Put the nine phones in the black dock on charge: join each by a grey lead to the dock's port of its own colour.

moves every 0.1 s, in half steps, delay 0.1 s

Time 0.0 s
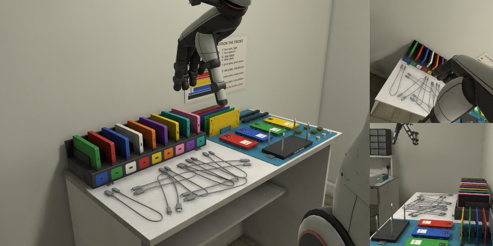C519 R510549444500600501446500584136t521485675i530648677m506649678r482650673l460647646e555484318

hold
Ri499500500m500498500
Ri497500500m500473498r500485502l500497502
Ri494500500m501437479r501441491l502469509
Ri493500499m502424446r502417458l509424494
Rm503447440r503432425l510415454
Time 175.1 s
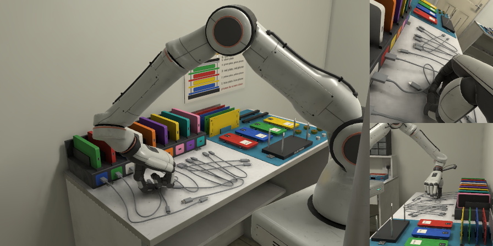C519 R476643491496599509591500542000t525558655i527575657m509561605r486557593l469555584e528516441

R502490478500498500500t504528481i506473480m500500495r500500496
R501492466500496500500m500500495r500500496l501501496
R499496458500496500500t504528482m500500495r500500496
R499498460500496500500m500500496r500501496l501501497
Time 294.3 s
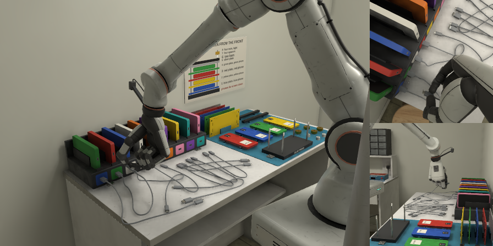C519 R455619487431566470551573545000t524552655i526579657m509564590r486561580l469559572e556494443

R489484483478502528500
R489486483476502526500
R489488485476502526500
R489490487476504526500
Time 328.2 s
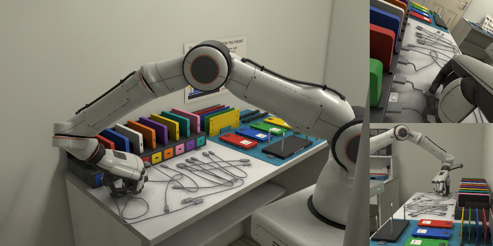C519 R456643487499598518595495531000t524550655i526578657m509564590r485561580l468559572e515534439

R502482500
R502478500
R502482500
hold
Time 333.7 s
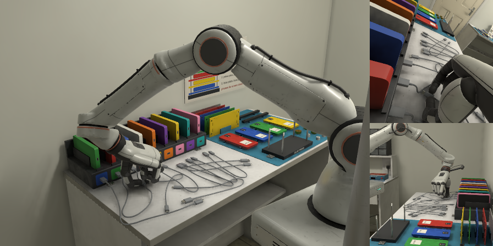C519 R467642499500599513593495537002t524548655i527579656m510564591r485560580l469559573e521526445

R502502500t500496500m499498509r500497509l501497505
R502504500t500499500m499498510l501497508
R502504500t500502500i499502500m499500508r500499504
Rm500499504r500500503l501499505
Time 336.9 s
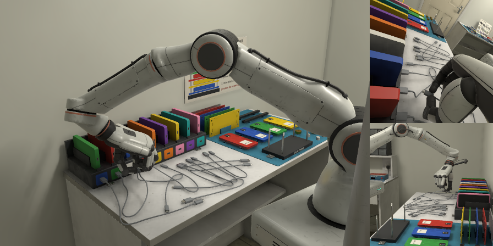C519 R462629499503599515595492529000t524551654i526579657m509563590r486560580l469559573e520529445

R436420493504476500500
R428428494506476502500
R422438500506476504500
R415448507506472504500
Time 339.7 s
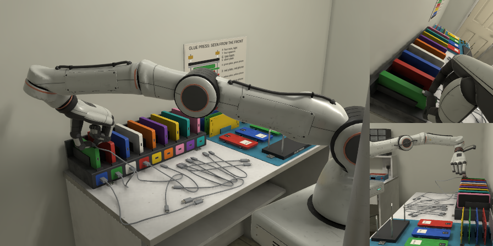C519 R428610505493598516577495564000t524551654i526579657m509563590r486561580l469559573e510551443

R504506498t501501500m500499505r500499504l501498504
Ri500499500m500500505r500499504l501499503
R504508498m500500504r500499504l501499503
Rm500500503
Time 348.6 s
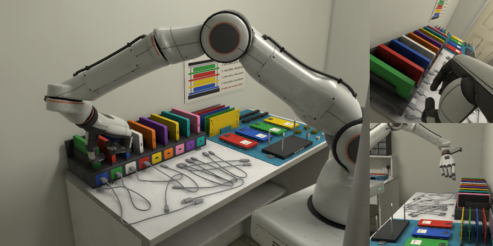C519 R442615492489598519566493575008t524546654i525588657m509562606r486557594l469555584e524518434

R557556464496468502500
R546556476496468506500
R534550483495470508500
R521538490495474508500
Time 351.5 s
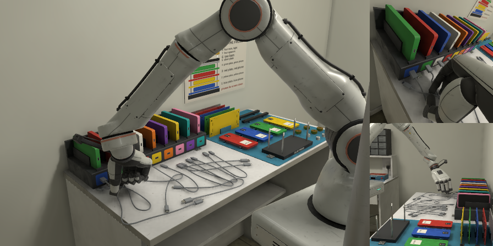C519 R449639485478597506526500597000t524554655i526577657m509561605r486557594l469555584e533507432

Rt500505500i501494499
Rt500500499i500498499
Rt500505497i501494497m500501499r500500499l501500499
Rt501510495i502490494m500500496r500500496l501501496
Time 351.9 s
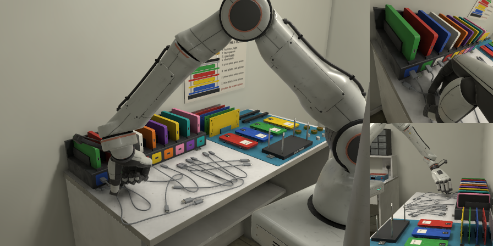C519 R449639485478597506526500597000t525555656i526575658m509561605r486557594l469555584e533507432

Rt501513494i502487493m500500495
Rm500500495r500500496l501501496
Rt501511494m500500495r500500496l501501497
Ri502490494m500500496r500500496l501501497
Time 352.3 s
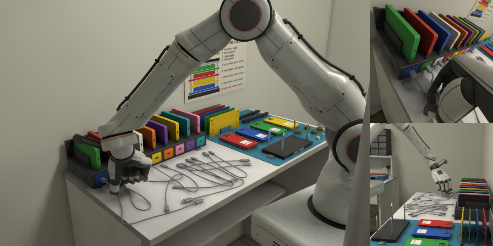C519 R449639485478597506526500597000t525557655i527573657m509562599r486557589l470557580e533507432

Rm500500496r500501496l500501497
Rm500500496r500501496l500501497
Rm500500496r499501496l500501497
Rm500500496r499501496l500501497
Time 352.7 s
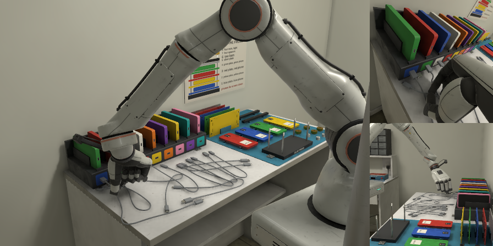C519 R449639485478597506526500597000t525557655i527573657m509562594r486558584l470558576e533507432

Rm500501497l500501497
Rm500502498r500502498l500501498
Rm500502498
R504494498r500502499
R508484495500502502500r499502499
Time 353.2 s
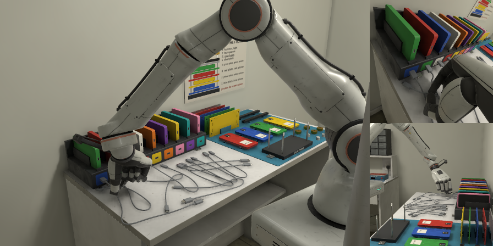C519 R449639485478597506526500597000t525557654i527573657m509564590r486559580l469560572e533507432

R515474489500504502500
R519464485500506502500
R525458484500508500500
R535462489500514500500
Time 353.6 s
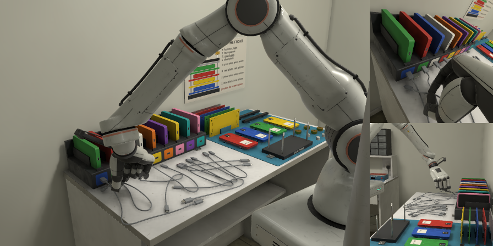C519 R451634484476597507529500596000t525557655i527573657m509564589r485561579l469560572e537504431

R544470496500520498500
R552488502498526498500
R555502508498530498500
R557512511498532496500
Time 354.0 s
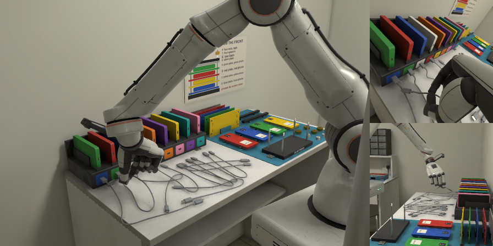C519 R460628483478597510542500591000t525557655i527573657m509564589r485561579l469560572e542500429

R551514510498528496500
R540514507498522496500
R530510504498514498500
R514504501500508498500
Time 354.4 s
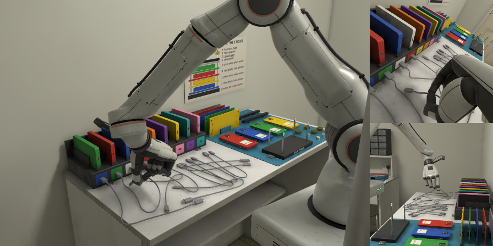C519 R470631485482598513560500580000t525557654i527573657m509564589r485561579l469560572e541501431

R506500500
hold
hold
R506510498498508498500
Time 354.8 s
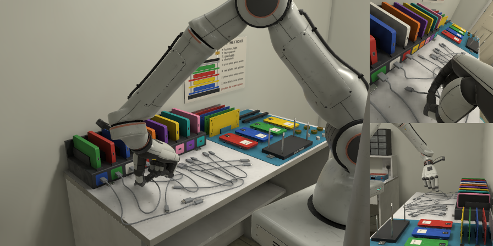C519 R472632485483598513562500578000t525557655i527573657m509564589r485561579l469560572e541501431

R510522495496518498500
R513530493494524496500
R513530493494524496500
R513528491494522496500
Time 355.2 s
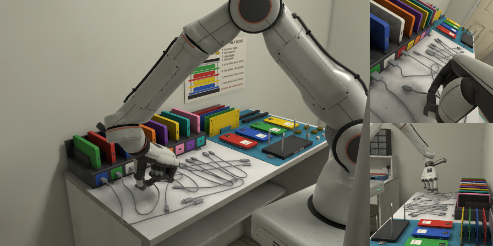C519 R474636484487598513571500571000t525557655i527573657m509564589r485561579l469560572e537504432

R513522491496518498500
R511516493496514498500
R508510495498508498500
R506504496498504500500
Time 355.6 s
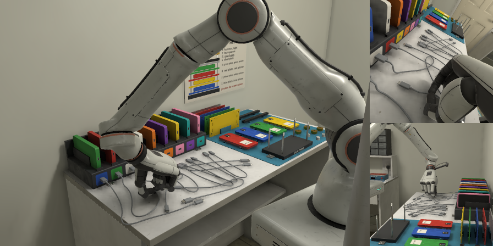C519 R476642482491599511580500560000t525557654i527573657m509564589r485561579l469560572e532509434

hold
hold
R506496502500506500500
R510496505502512500500
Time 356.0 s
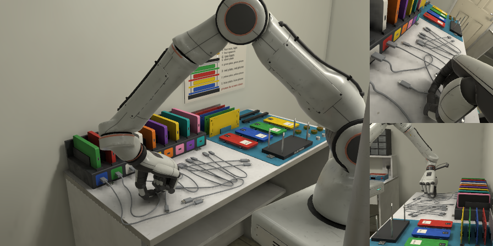C519 R477643482492599511581501558000t525557654i527573657m509564589r485561579l469560572e532509434

R510498505502512500500
R508498503500510500500
hold
R502498500500502500500
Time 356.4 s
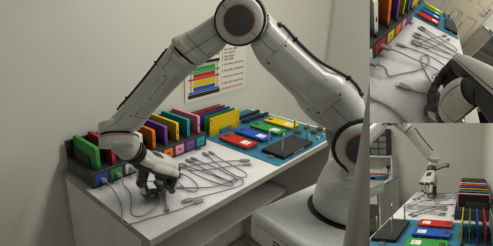C519 R478642483493599512586500551000t525557655i527573657m509564589r485561579l469560572e531510435

hold
hold
hold
Rt501510495i502491495m500500501r500500501l500500501
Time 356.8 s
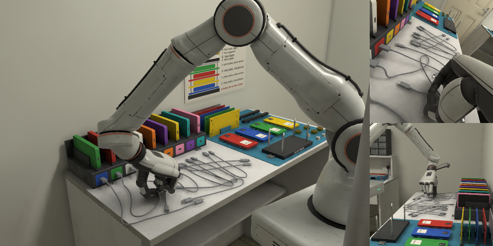C519 R478642483493599512586500551000t525557655i527573657m509564589r485561579l469560572e531510435

Rt500502497i500500497m500501504r500500504l501498505
Rt500492500i499511499m500498508r500497511l502495507
Rt499488501i498514500m500498513r500498507l501497509
Rt499487501i498513501m500499507r500499504
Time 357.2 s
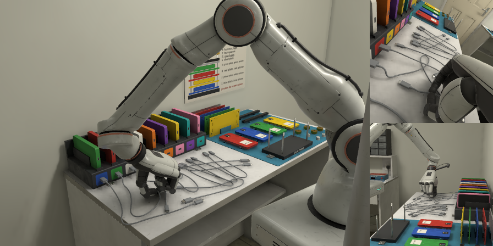C519 R478642483493599512586500551000t525556653i526577655m509564593r486559585l469557577e531510435

Rt500493500m500500503r500500503l500501504
Rt500498500i499502500m499500503l501500503
Rt500501500i500499500m499499505r500500503
Rm500500503r500499502
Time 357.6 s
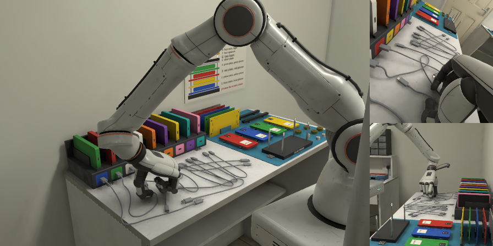C519 R478642483493599512586500551011t524544654i525589656m509562601r486558591l469556584e531510435

Rt500501500m500500502r500499502
R504496500
R504492500
R500486502
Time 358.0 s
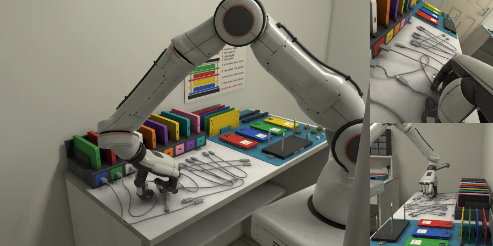C519 R478642483493599512586500551009t524545654i525589656m509561605r486557593l470556585e531510435

R496480506
R489478515500502498500
R476482530498504494500
R465490539497506490500
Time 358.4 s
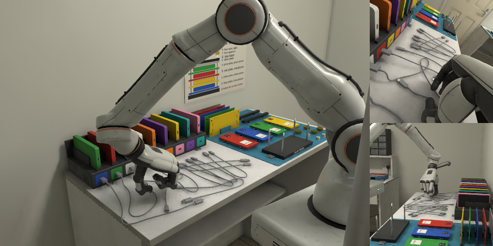C519 R477639485493599512587500550009t524545654i525589656m509561605r486557593l470556585e532510436

R465496541497508490500
R473500532498506494500
hold
hold
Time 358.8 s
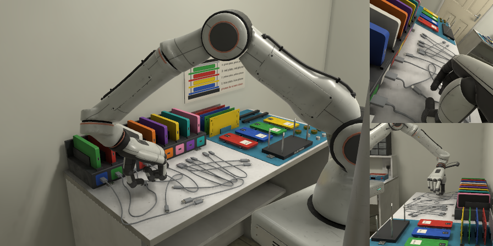C519 R470637492501600510589495546009t524545654i525589656m509561605r486557593l470556585e525519441

hold
R502498500
R502500506500504500500
R499506516500512500500
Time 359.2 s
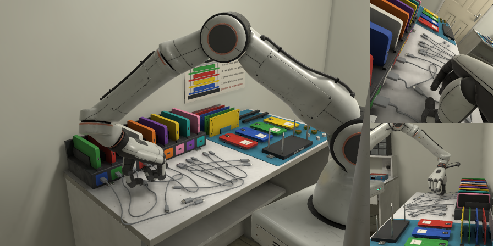C519 R470638493501599510589495546009t524545654i525589656m509561605r486557593l470556585e525519441

R496510526500518500500
R494510528500522502500
R496510522500518502500
R499514510
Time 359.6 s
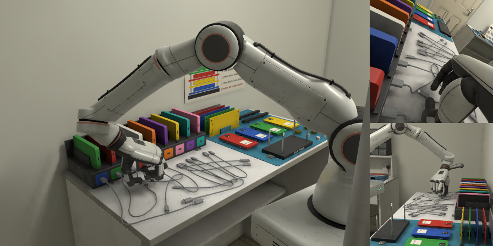C519 R468639497502599510594495535009t524545654i525589656m509561605r486557593l470556585e522525445

R502514500
R502510498
R502506500
R502504500
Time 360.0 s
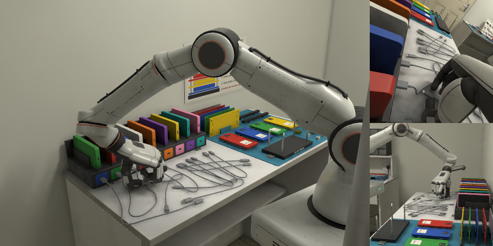C519 R468643499502599510595495531009t524545654i525589656m509561605r486557593l470556585e521528446

R502502500
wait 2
Rt501503501i501495500
R504502498500502498500
R506504498t500503501i500495500
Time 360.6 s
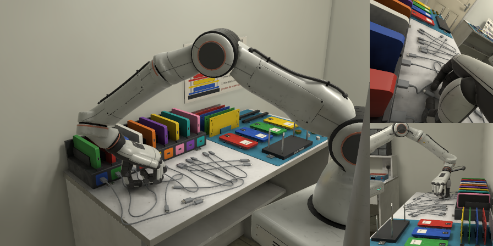C519 R468643499502600510595495531007t524546654i525588657m509561605r486557593l470556585e521529447

Rt500503500i500495500
Ri500495500
Rt500502501i501495500
Rt500503501i501495500
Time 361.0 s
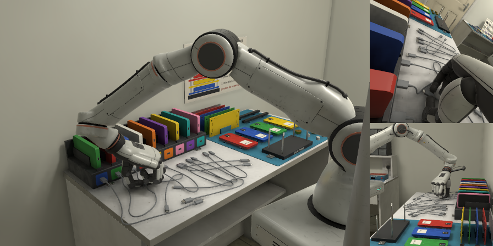C519 R468643499502599510595495530000t524550654i526582657m509561605r486557593l470556585e520529447

Rt500499500i500499499
Rt500502499i500498498m500500497r500500498l500500497
Rt501504498i501496497m500500495r500500496l501500496
Rr500500496
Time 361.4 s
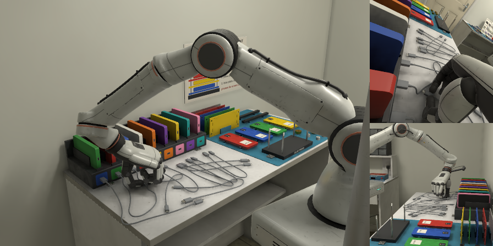C519 R468643499502599510595495530000t524550654i526580656m509562605r486557593l470556584e520529447

Rt501505499i501495498m500500495r500500496l501501496
Rm500500496r500500496
R504506500t501511496i501490495m500500496r500501496l501501497
R504510500t502520490i503482489m500500496r500501496l500501497
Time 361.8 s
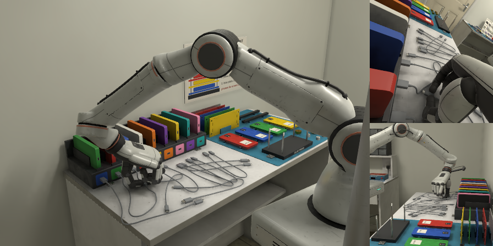C519 R468643499502599510595495531000t525551653i527579656m509562598r486557587l470557579e520529447

R504512498t504527486i505475484m500500496r500501496l500501497
R504512498m500500496r500501496l500501497
Ri504474483m500501497l500501497
R506514498t505527486i505474483m500501497r499502498
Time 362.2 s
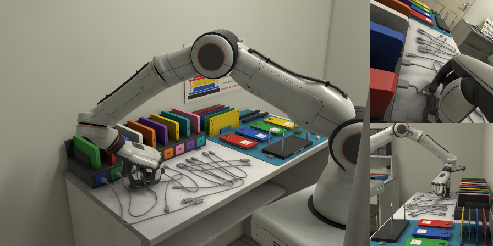C519 R468643499502599510595495530000t524552653i527579656m509562593r486558583l470558575e520529447

Rm500502498r499502498l500501498
R506512498
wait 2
R506508498
R506506498
R506502496
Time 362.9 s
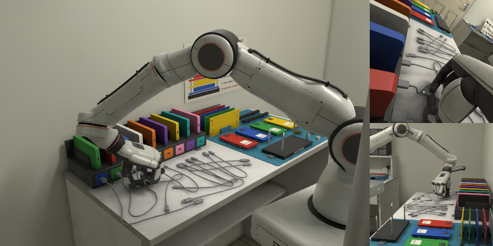C519 R468643499502599510595495531000t524552653i526579656m509564590r486560580l469559572e520529447

R506496495
R509486493
R507476491
R504480494
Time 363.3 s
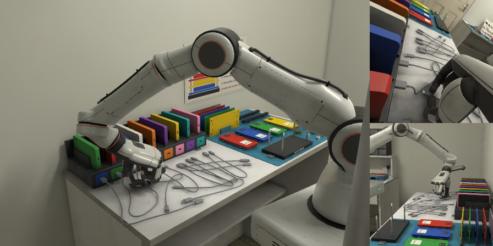C519 R469642498503599510595494531000t524552654i526579657m509564590r486560580l469559572e521528446

hold
hold
hold
R502490498
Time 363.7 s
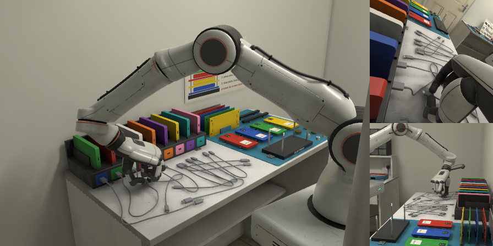C519 R469640498503599510595494531000t524552654i526579657m509564590r486560580l469559572e521527446

R502484498500500502500
R502478498499498512500
R502474498496494520500
R500468496494492528500
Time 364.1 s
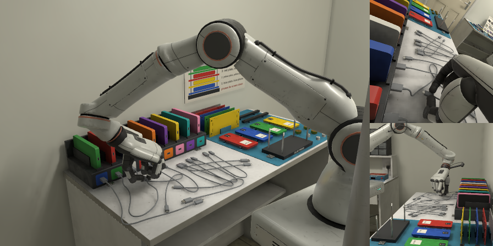C519 R468637497497600509595500532000t524552654i526579657m509564590r486560580l469559572e524523445

R498468494493492534500
R497468490493494536500
R493468487491492535500
R491470485489492533500t506527484m500500499r500501499
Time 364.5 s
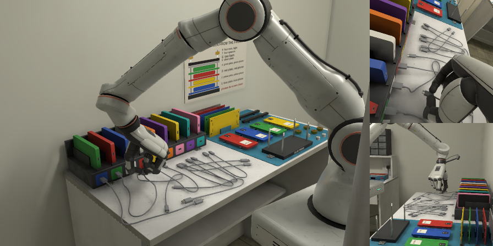C519 R466631495473596504590524536000t524552654i526579657m509564590r486560580l469559572e535509443

R491472485487492533500
R489474485485492533500
R487474485485494535500
R485476483485494535500
